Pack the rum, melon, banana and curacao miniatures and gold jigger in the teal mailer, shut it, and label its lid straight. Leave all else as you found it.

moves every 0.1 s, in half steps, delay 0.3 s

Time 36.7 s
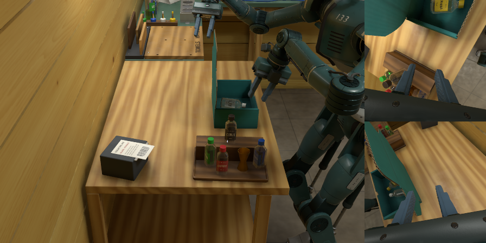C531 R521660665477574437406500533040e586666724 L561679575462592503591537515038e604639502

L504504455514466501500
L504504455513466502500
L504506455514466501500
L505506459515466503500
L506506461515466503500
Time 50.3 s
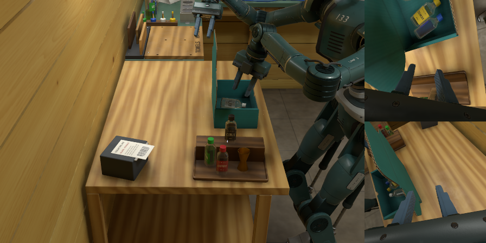C531 R521660665477574437406500533040e586666724 L548679587472596506582527449038e591635514

L482488448514466501500
L481490447514466501500
L481492447515468503500
L481492447517468502500
L481492447516466501500
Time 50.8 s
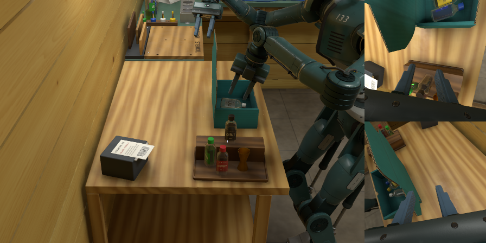C531 R521660665477574437406500533040e586666724 L543675572468594509593534482038e601636505

L480494449516466501500
L480498449516468501500
L481500451516468501500
L480504454518468500500
L480506458518468500500
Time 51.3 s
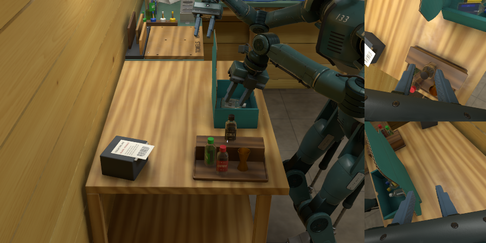C531 R521660665477574437406500533040e586666724 L539674559463592513593535514038e608637499

L482508462518468500500
L483512464518468500500
L483518468518468500500
L484520474520468499500e516500492
L483524480520468499500e512502493
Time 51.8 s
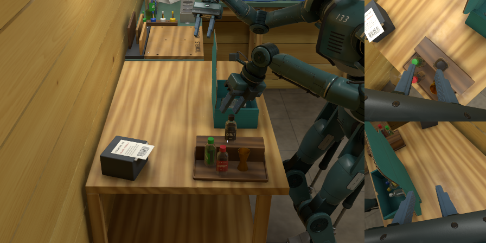C531 R521660665477574437406500533040e586666724 L533675547458589517582529550038e616639495

L483526484520470499500e508512498
L484530491520470499500
L483530493520470499500
L483532498521470498500
L485530501520472496500
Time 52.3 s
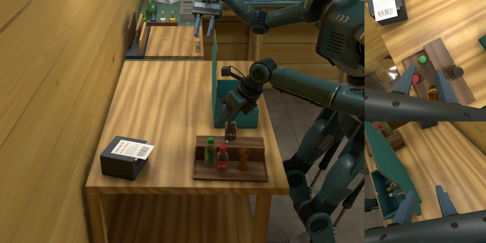C531 R521660665477574437406500533040e586665724 L528682541454586520563515576038e619642494

L488524502514478497500
L490516503511484499500
hold
L498502501502498499500
hold
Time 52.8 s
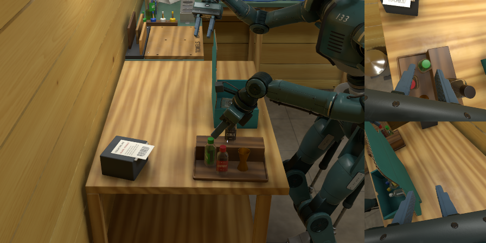C531 R521660665477574437406500533040e587666724 L525689541451584523543501590038e618645495

hold
L497508504
L494518505
L486530507
L482534509
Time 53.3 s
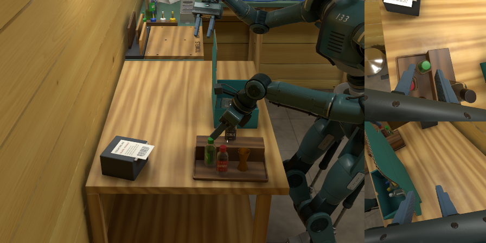C531 R521660665477574437406500533040e587666724 L524690542451584523542500591038e618645495

L484530508
L489520506
L495510503
hold
hold
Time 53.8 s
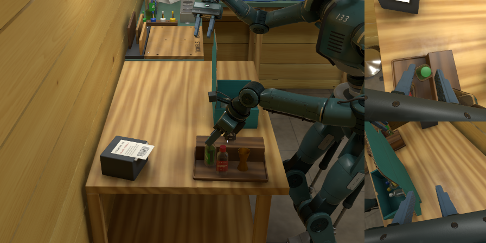C531 R521660665477574437406500533040e587666724 L520698544451584523543500590038e614649497

L500500500500500500496
hold
L500500500500500500496
hold
L500498500500500500496
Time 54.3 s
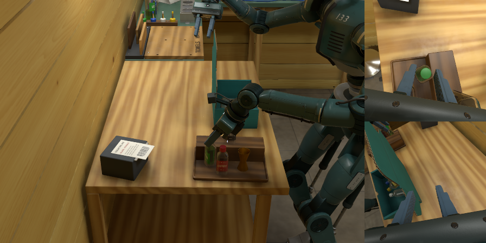C531 R521660665477574437406500533040e587666724 L520698544451584523543500591034e614649498

hold
L500500500501500502496
hold
L502500499500500500496
hold
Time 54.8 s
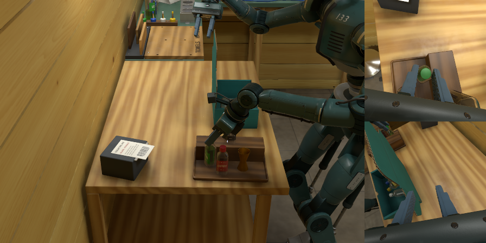C531 R521660665477574437406500533040e587666724 L520698544451584524543500590023e614649497

L500500500500500500496
hold
L498500501500500500496
L500500500500500500505
L500500500
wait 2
L500482500
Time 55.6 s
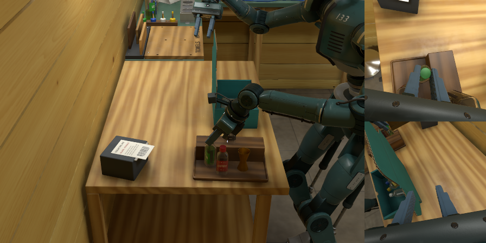C531 R521660665477574437406500533040e587666724 L520698544451584524543500590019e614649497

L500462500498500501500
L501440502496504502500
L503430505494510501500
L505430509488520504500
L507440514483528507500
L511446521480530506500
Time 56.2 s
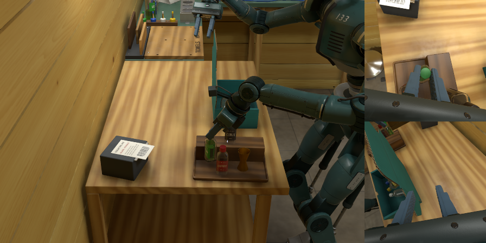C531 R521660665477574437406500533040e587666724 L520689544451584523545502590019e614645497

L515450528480532506500e487476505
L518452534480532506500e488474504
L520456537480532506500
L521458541480532506500
L524460546482532505500
